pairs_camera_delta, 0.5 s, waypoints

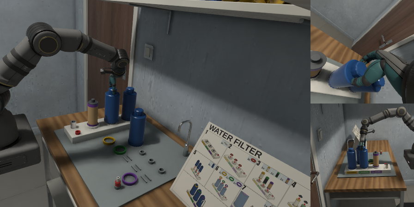R -216 -67 1067, -11 91 39, -31 -41 86, 52, tips 12 7 104, 20 72 105, 5 72 105. Base. Camera 608, 12 -91 -39

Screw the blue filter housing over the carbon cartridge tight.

position x=+0 y=+0 z=+1 rotation rx=-0.1 ry=-0.2 rz=+0.4 grip=-21 thumb thumb_x=+0 thumb_y=+9 thumb_z=+0 index index_x=+0 index_y=-8 index_z=+0 middle middle_x=+0 middle_y=-8 middle_z=+0 | base forward=+0 left=+1 turn_left=+0.0
